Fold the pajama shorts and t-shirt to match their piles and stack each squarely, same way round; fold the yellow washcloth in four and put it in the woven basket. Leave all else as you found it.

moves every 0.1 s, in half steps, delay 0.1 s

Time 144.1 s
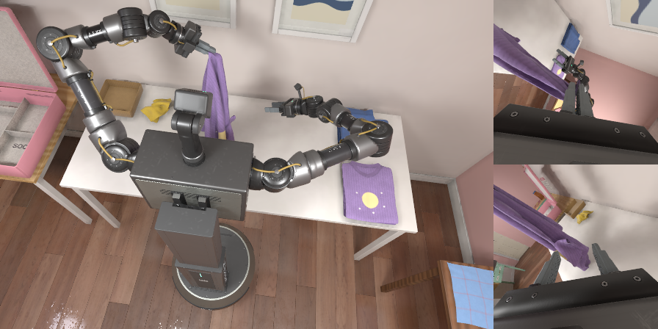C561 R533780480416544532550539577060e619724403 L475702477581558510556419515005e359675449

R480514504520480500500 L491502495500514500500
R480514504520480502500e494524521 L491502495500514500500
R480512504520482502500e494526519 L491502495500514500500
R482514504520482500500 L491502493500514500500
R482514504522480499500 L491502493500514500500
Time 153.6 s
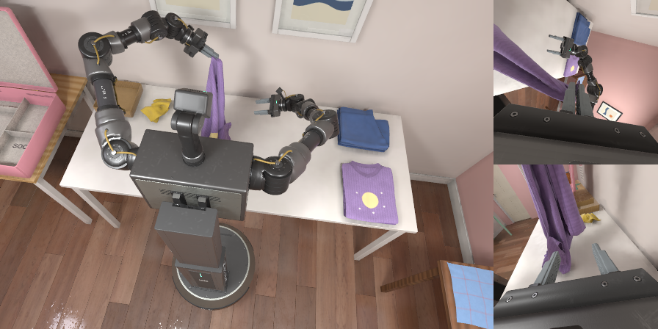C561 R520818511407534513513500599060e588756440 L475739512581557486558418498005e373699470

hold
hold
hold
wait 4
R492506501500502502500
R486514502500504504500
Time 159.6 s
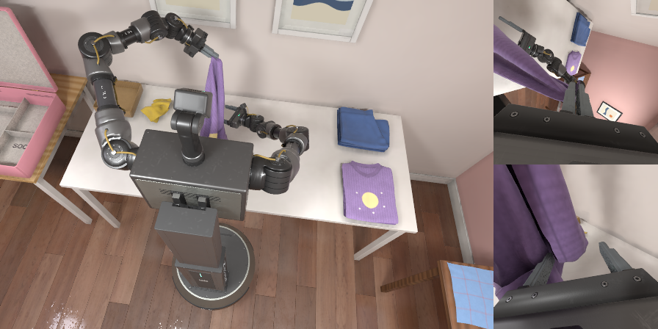C561 R476838516415521549550500587085e565785440 L475739512581557486558418498005e373699470

R496500484500516500500
R491498495500520500500e503510492
R484500500500522500500e493512493
R482500500500522500500
R486500500500518500500
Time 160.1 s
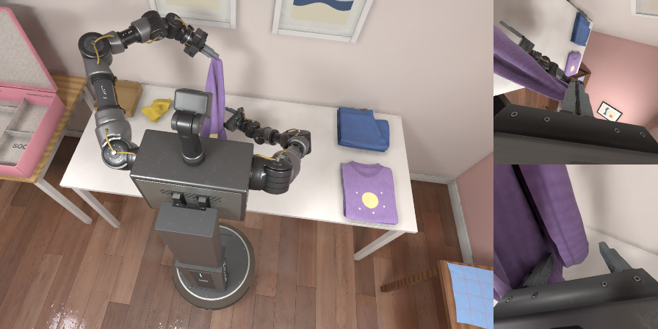C561 R474838514423521560562500579085e566787438 L475739512581557486558418498005e373699470

R492498501500514500500
hold
R500500500
hold
hold
hold
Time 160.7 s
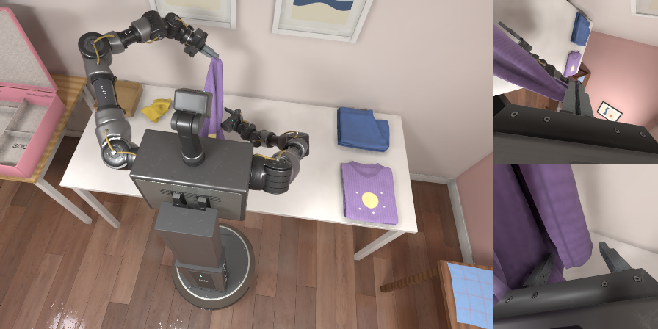C561 R472838515428521566568500573085e565789436 L475739512581557486558418498005e373699470

hold
hold
hold
hold
hold
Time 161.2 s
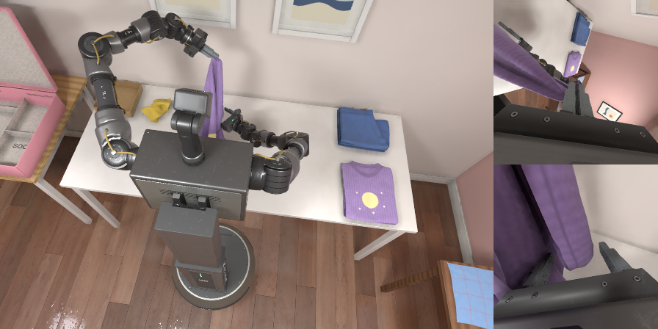C561 R472838515428521566568500574085e565789436 L475739512581557486558418498005e373699470

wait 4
R502500500500504500500
R502500500500508500500
R504500500502514500500
R504498502502518500500
R506498501500520500500
R506500501500518502500
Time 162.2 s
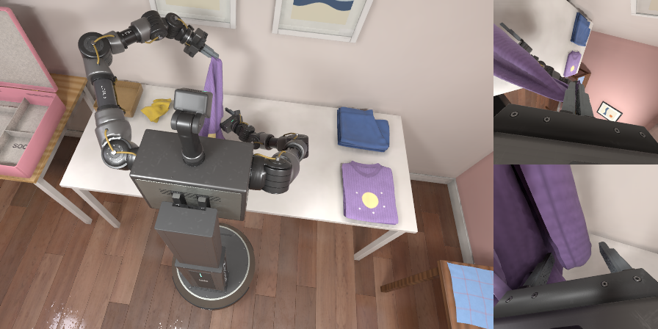C561 R473838515434521572574499568085e564791435 L475739512581557486558418498005e373699470

R508500501500518502500
R508500501500520500500
R508500501500520500500
R506500499502518500500
R506500499500516500500
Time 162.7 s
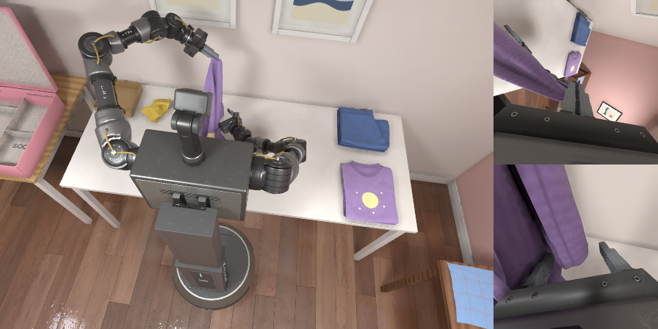C561 R475838515446521582584500555085e562796432 L475739512581557486558418498005e373699470

R504500500500512500500
hold
hold
hold
hold
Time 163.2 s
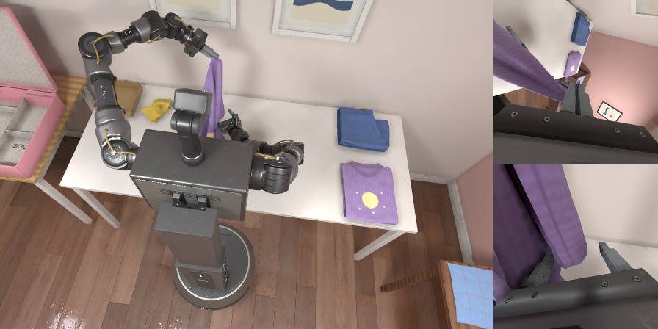C561 R476838515453520586588500548085e560798430 L475739512581557486558418498005e373699470

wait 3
R500500498500500500460
R500500498500500500460
R502500500500500500460
R502498500500502500460
R500498500500502500490
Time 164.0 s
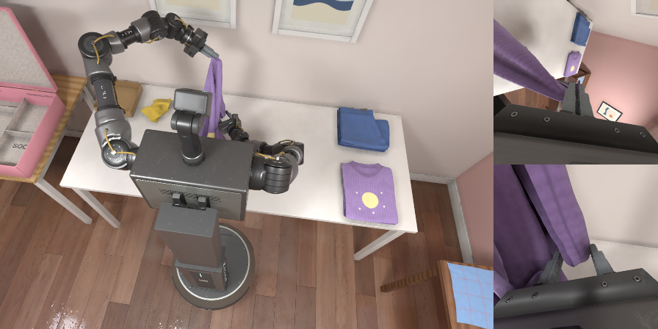C561 R476838515454521586588500547038e560798430 L475739512581557486558418498005e373699470

R498500498500500500490
R500500500500500500490
R500500500500500500490
R500498500500500500490
R500500500500500500490
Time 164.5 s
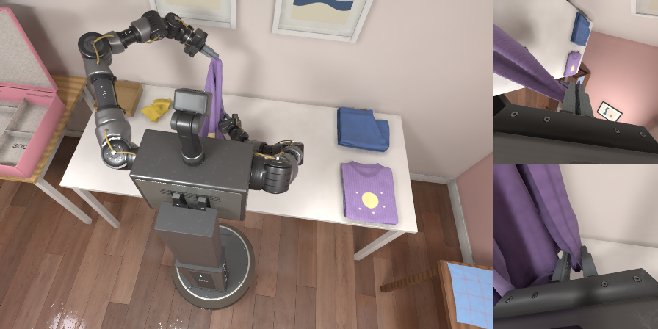C561 R476838515454521586588500547022e560798430 L475739512581557486558418498005e373699470

R502500500500500500490
R500500500500500500495
R500498498500500500495
R500498500500500500495
hold
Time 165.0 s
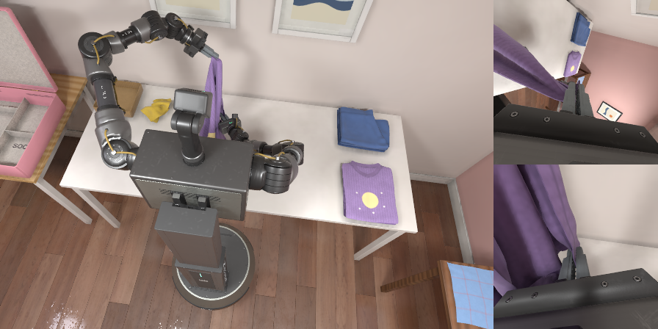C561 R476838515454521586588500547004e560798430 L475739512581557486558418498005e373699470

R500500500
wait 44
R508496497500494498500 L498498498504502502500
R516490496500488496500 L492498497508504501500
R526484495499480492500 L487496495512508503500
R533482492497474490500 L483498496516512502500e495478489
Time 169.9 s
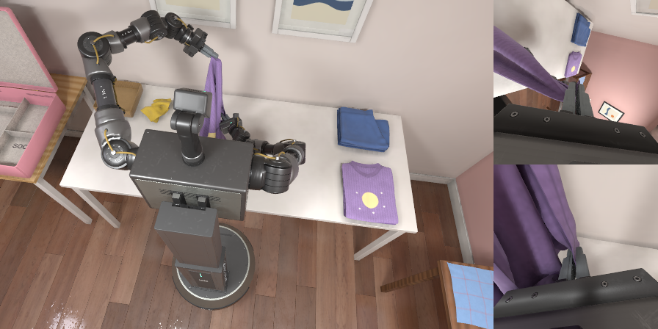C561 R477837515451521584586499550004e563796431 L474739511580558487558419496005e373698469

R537480490497472490500 L481498496519514504500
R539480487495472491500 L479498496519512504500
R537480488495470491500 L479496496519512504500
R537480490497470490500 L477496497519512504500
R537482488497470490500 L479498494519512504500
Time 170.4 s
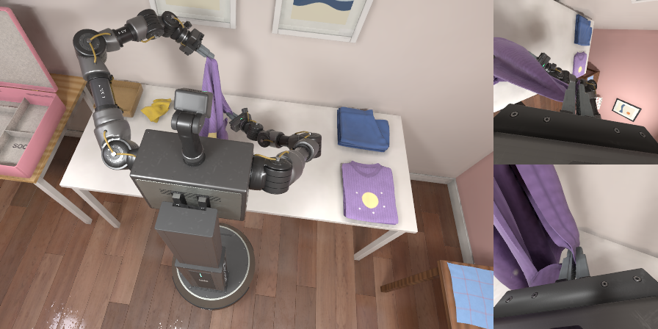C561 R486832512435528571572494569004e578783433 L470739511577562488559422478005e371693467

R539480489495470491500 L479496494518512502500
R539478489495470491500 L479496496518514502500
R539480487497470488500 L479496496519514504500
R539478487497472488500e525440511 L479498496519514504500
R541476485497474488500e525436509 L479498494519512504500
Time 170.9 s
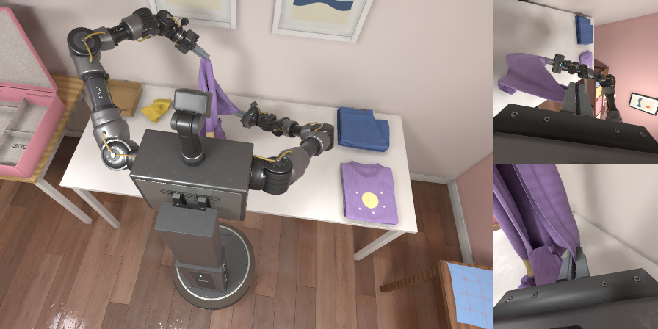C561 R496827509422537550550491586004e589766435 L464738510574566490557430458005e368688463

R538464483496484486500 L477498491521514504500
R536452478496492484500 L474502487523514503500
R535444476498498482500 L472502485525516503500
R537444475498498482500 L470504485525516503500
R537444475498498482500 L470502485523516503500
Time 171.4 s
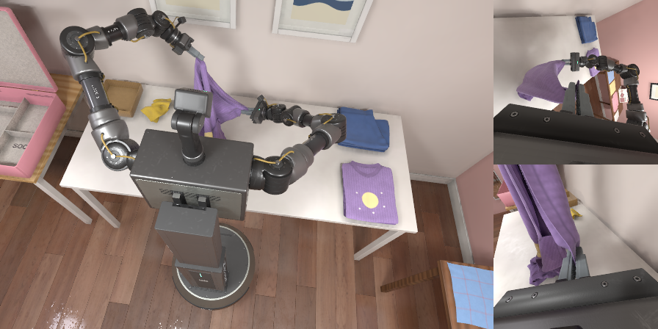C561 R506817504423548541541488591004e597750434 L458738507572570494552441439005e364684458

R538444477498498482500 L472504487523516503500
R536446478500498482500 L472502487523516503500e474498483
R538446477500498482500 L472504487523516503500
R537444475498498482500 L472502485523516503500
R535442476498498482500 L472502485525516503500e474496481
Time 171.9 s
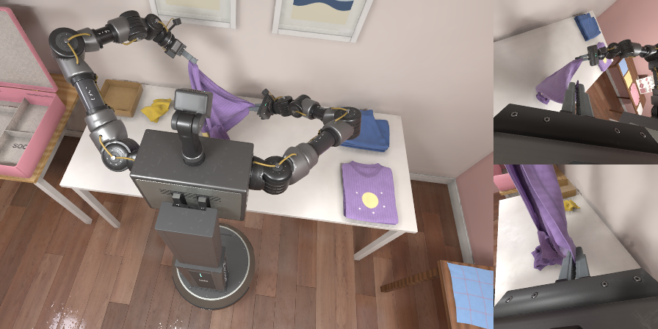C561 R514805499430559540538483591004e603738429 L452739505570572498545454423005e359683455

R537442475498498482500 L472502485525516505500e470504483
R537444475498498482500 L472504487523516503500
R535444476498498480500 L472504487523516503500
R529442476498498482500 L474506485523516503500e472504481
R519438476498498482500 L476510483523514503500e470512485
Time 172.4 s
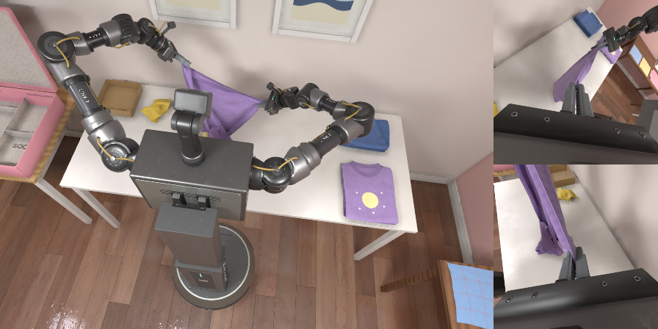C561 R524791493439570538533479592004e608724423 L445740501568574503534472410005e352683451

R509436475498498482500 L478514481521514504500e470514485
R503436473498498482500 L478518481521514504500
R505436473498498482500e487434491 L478516481521514504500
R505434473500498482500 L478516481521514504500e470516483
R507434473500500482500 L478516481521514504500e468524488
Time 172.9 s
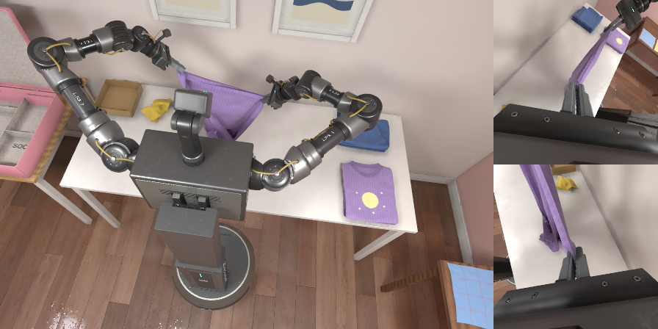C561 R527773486451579536528475593004e606706419 L439744496566574509522493403005e343687446

R507434473498500482500 L480518480521514504500
R505434473498498482500 L480516480521514504500
R505436473498498482500 L478516481521514504500
R505438473498498482500 L480516480521514504500
R505446477498500486500 L482512484516510502500
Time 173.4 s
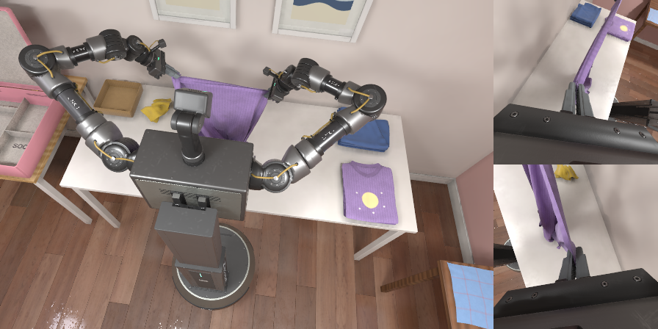C561 R528759480462586536524472593004e603694417 L434748492566574514511509401005e338691443

R504460483499500490500 L486510488512508503500
R503478492
hold
L500500502500500500500
hold
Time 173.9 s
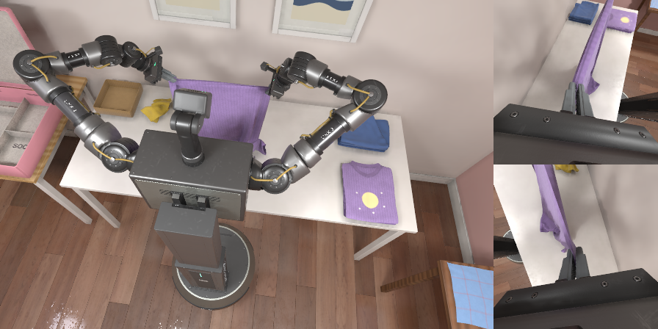C561 R529750476469588535522471593004e600687415 L431750490566573517506518402005e334693440

hold
hold
hold
hold
hold
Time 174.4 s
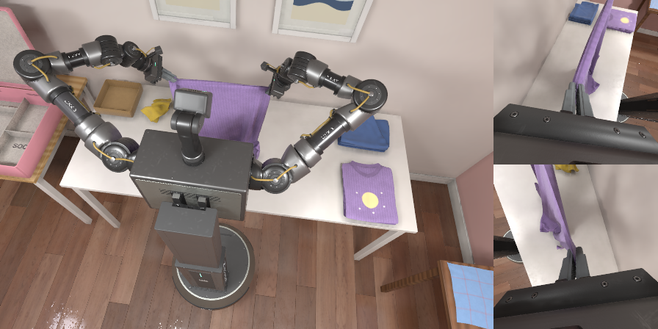C561 R529750476469588535522471593004e600687415 L431750490566573517506518402005e334693440

hold
hold
hold
hold
hold
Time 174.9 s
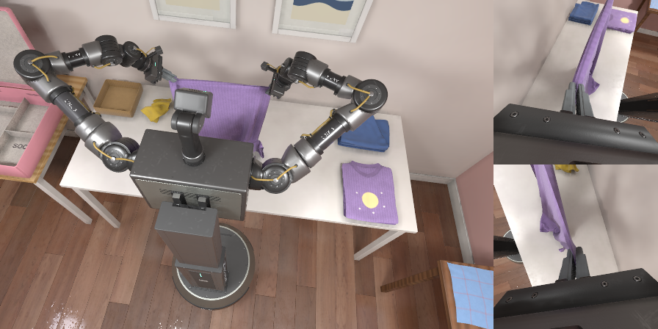C561 R529750477469588535522471593004e600687415 L432750490566573517506518402005e334693440

hold
hold
hold
hold
hold
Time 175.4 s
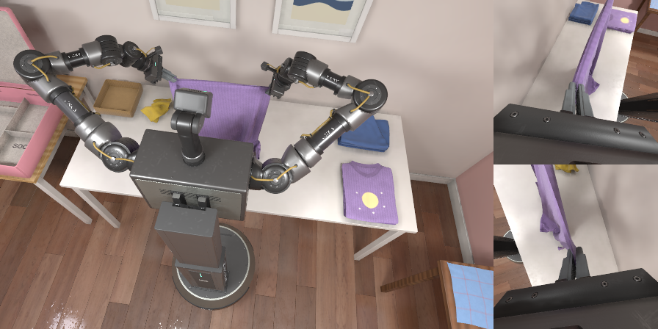C561 R529750477469588535522471593004e600687415 L432750490566573517506518402005e334693440

hold
hold
hold
hold
hold
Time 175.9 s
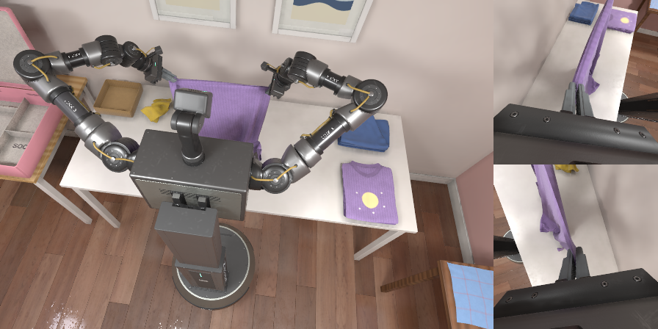C561 R529750477469588535522471593004e600687415 L431750490566573517506518402005e334693440

hold
hold
hold
hold
hold
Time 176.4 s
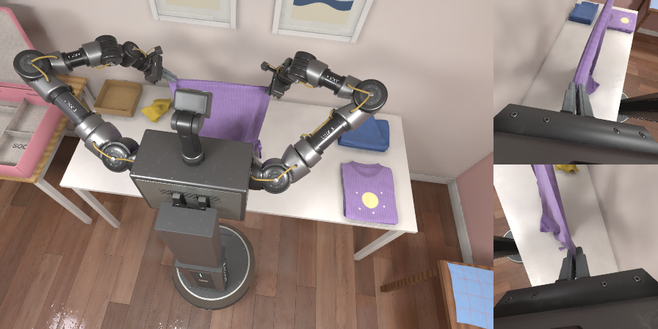C561 R529750477469588535522471593004e600687415 L431750490566573517506518402005e334693440

hold
hold
hold
hold
hold
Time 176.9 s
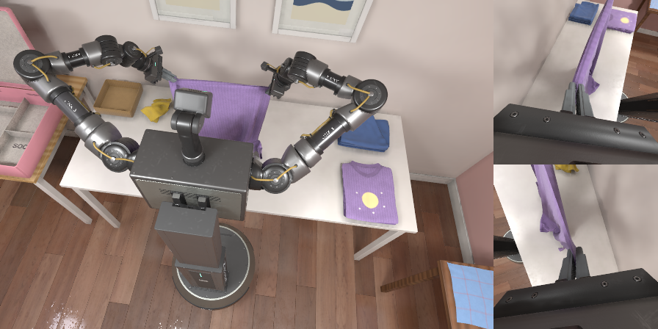C561 R529750477469588535522471593004e600687415 L432750490566573517506518402005e334693440

hold
hold
hold
hold
B499500500
B494500500
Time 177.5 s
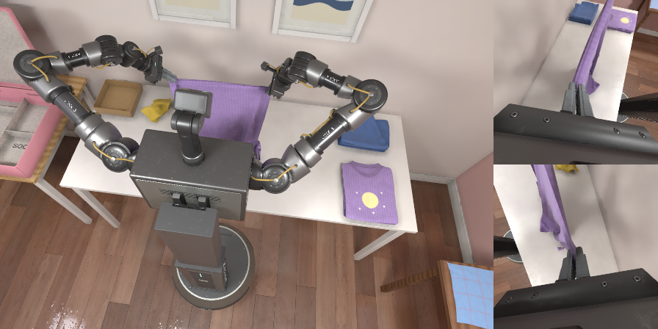C561 R529750477469588535522471593004e600687415 L432750490566573517506518402005e334693440

B484500500
B474500500
B464500500
B456500500
B447500501
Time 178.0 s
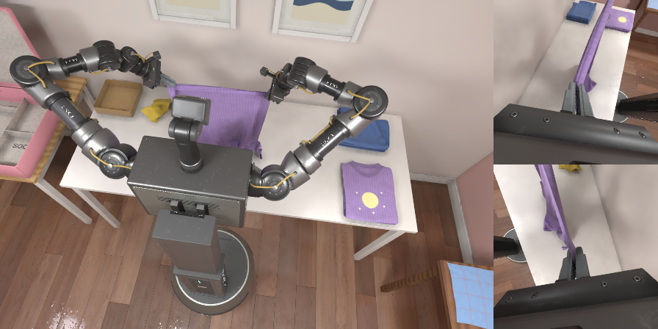C561 R528751468469589534522472593004e599687405 L430751481566573517506517402005e333693430

B441500501
B437500500
B432500500
B430500500
B429500500
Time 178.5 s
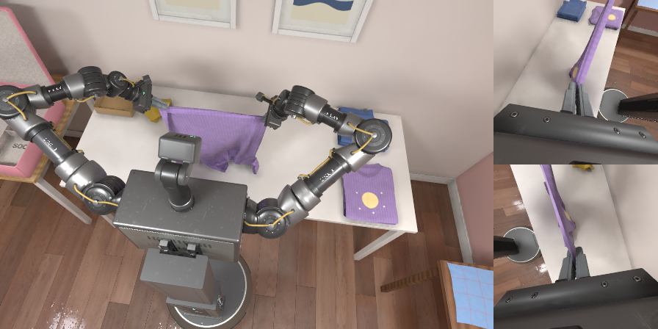C561 R523751433469589534521471593004e593687366 L426751446566573517506518402005e328693391

B430500500
B431500501
B436500501
B441500500
B449500500
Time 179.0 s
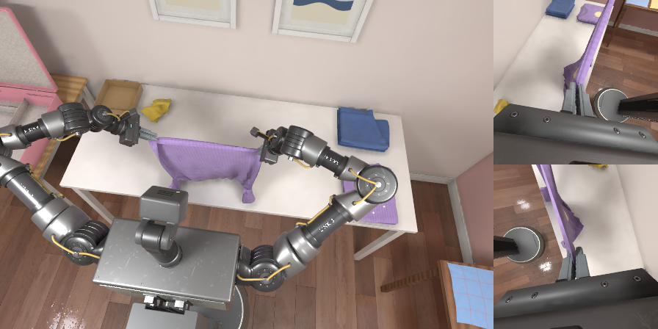C561 R518750396469588535521471593004e589687332 L421750409566573517506518402005e323693357

B456500500
L501502506 B465500500
B474500500
B484500500
hold
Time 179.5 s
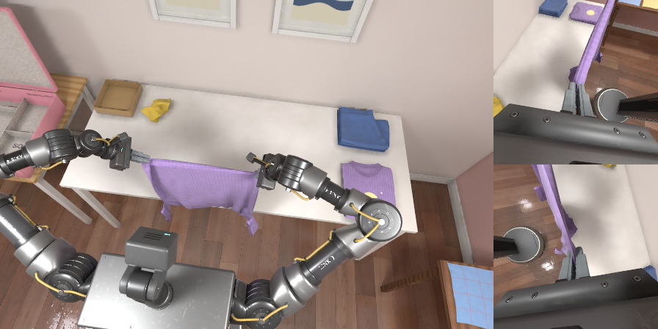C561 R516750377469588535521471593004e587687317 L418750390566573517506518402005e321693341

hold
hold
hold
hold
hold
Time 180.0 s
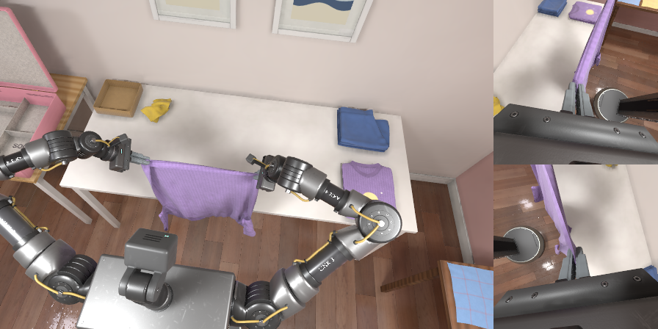C561 R516751377469589534521471593004e587687315 L418751390566573517506517402005e321693340

R500498496
hold
hold
hold
R500502498 L500504500
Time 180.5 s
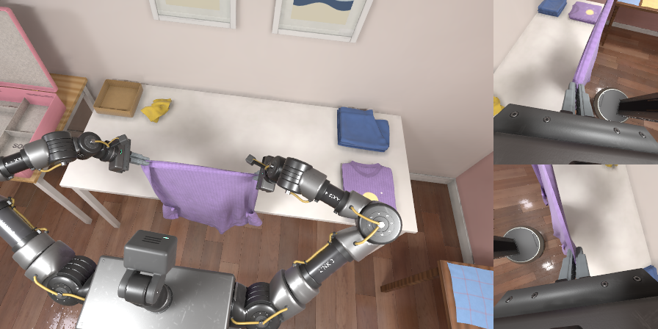C561 R515750377469588535521471593004e587687315 L418750389566573517506518402005e321693340

R500508496e500510498 L500510498e500510500
R502518496e500522498 L500518496e500520500
R502528500e500532498 L498528498e500530498
R502536502e500538500 L498536502e500538498
R500546502e500544500 L500546502e500544500
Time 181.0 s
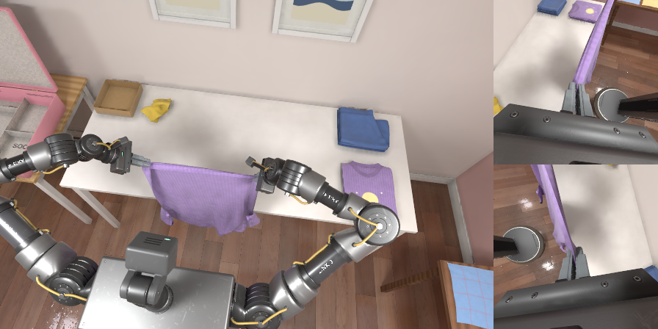C561 R515755377469588535521471593004e587692315 L418755389566573517506518402005e321698340

R500552500e502550502 L500552500e500550502
R500556498e502552502 L500556498e498550502
R502554498e502552502 L498552498e498550500
R502546498e502546500 L498546498e500546500
R502540498e500542498 L498540500e500542498
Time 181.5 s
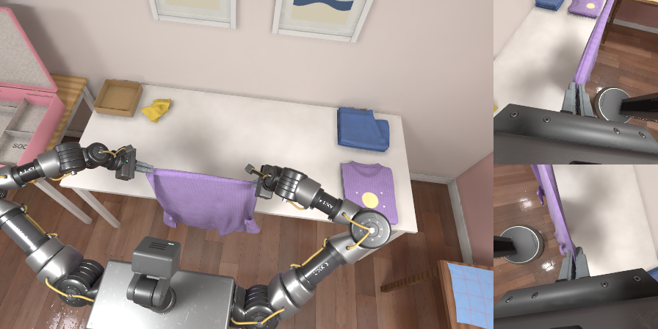C561 R515767377469589534521471593004e587703316 L418767390566573517506518402005e321708340

R500540498e500542498 L500542500e500542498
R500544500e500546500 L500544500e500544500
R500542500e500544500 L500544498e500544498
R502544500e500546500 L498544500e500544498
R502542500e500546498 L498544500e500544498
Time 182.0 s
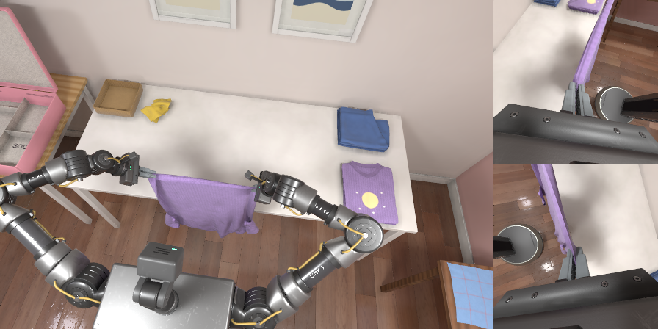C561 R515778377469589535521471593004e587714316 L418778389566573517506518402005e321719340

R502544498e502546500 L498544500e500546500
R500544498e500544500 L500544498e500544500
R500542498e500544500 L500542498e500542498
R500544500e500546500 L500544500e500544498
R502546500e500546500 L498546500e500546500
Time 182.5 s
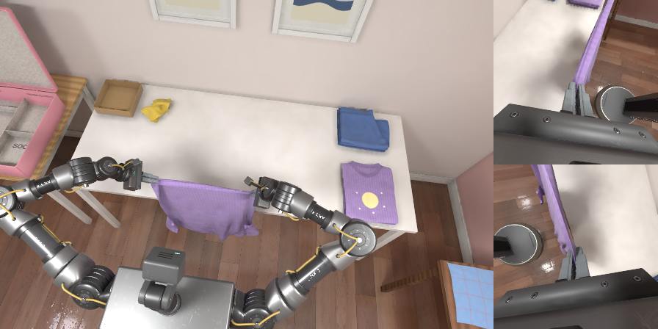C561 R515790377469589535521471593004e587727316 L418790389566573517506518402005e321733340

R502546500e500544500 L498546500e500546500
R500542500e500544498 L498542500e500542498
R500542498e500546498 L500542498e500544498
R500544498e500546498 L500544498e500546498
R502546500e502548500 L500546500e500548500
